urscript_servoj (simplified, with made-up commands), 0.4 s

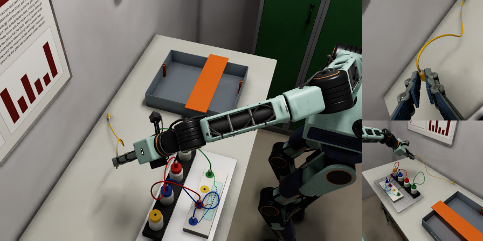R joints -83 64 -59 69 19 34 86, 597 510 208, 73 2 -68, -40 -79 -46, 11. Torso joints 381. Base. Camera 218 1066 1105, 22 -63 -74, -94 -33 0
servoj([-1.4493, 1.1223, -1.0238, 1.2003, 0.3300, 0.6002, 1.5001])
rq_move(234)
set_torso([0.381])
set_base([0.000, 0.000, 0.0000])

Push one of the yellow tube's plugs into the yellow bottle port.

servoj([-1.5901, 1.3202, -1.1234, 0.9485, 0.1481, 0.8961, 1.5126])
rq_move(255)
